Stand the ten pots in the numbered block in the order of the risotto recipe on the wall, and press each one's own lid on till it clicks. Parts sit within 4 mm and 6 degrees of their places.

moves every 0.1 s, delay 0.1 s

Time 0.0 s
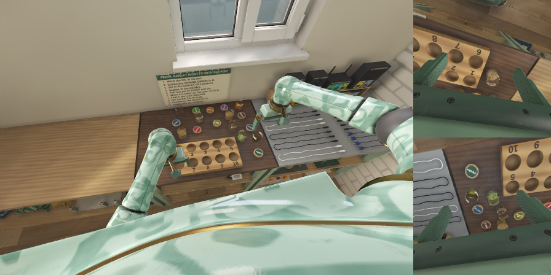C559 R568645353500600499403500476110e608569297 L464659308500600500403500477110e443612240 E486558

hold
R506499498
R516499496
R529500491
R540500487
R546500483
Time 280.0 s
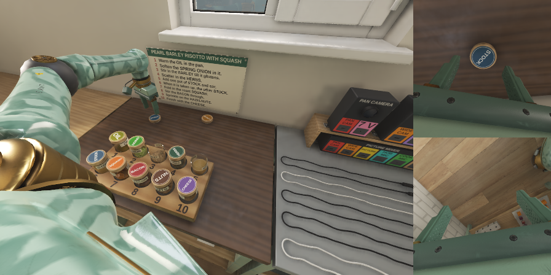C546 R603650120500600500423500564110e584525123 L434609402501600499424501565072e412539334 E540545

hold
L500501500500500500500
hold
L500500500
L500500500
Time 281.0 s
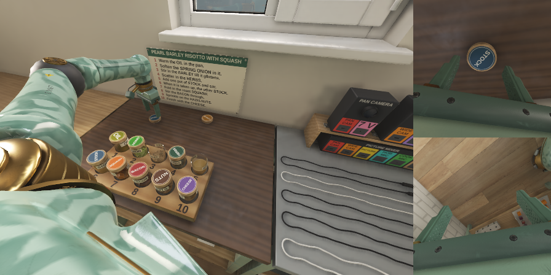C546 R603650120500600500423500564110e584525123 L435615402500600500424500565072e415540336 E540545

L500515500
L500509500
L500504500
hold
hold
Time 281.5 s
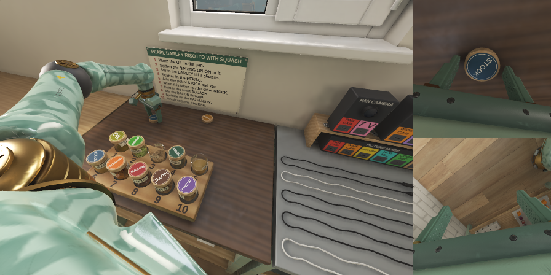C546 R603649120500600500423500564110e584525123 L434622402499600500424500565072e417542337 E540545

L500500500500500500468
hold
hold
hold
hold
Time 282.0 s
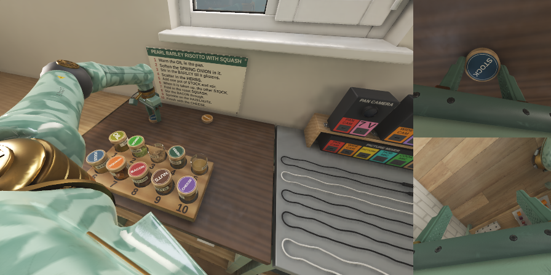C546 R603650120500600500423500564110e584525123 L435622402500600500424500565054e417542337 E540545

hold
L501489498500500499500
L503479495
L509469486
L516465477
L522467469499500500500
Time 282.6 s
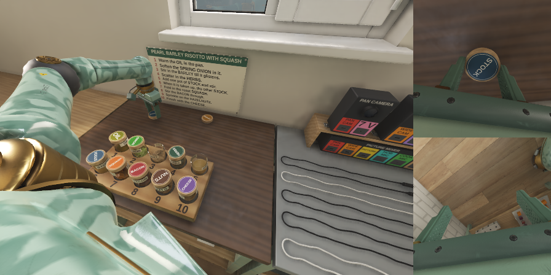C546 R603649120500600500423500564110e584525123 L437612399500600501424500565054e412539334 E540545

L526474464
L529480462
L530483460
L530486459
L531488458
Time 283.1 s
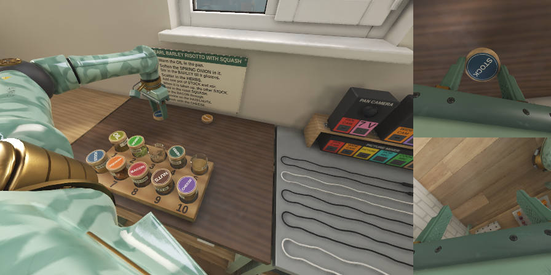C546 R603650120500600500423500564110e584525123 L452600379500600501424499565054e402538327 E540545

L532490457
L532491458
L532491458
L532491457e508492507
L532491457e512489509
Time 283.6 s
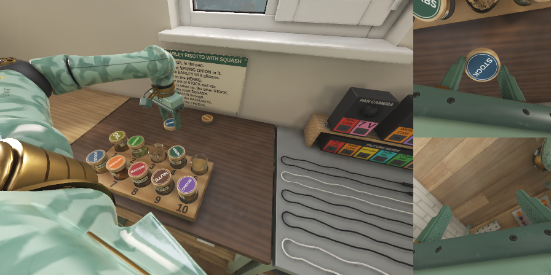C546 R603650120500600500423500564110e584525123 L468595357500600501424499565054e402538327 E540545

Re500500500 L532492458e516486510
L532493458
L532494458
L531496458
L528500461
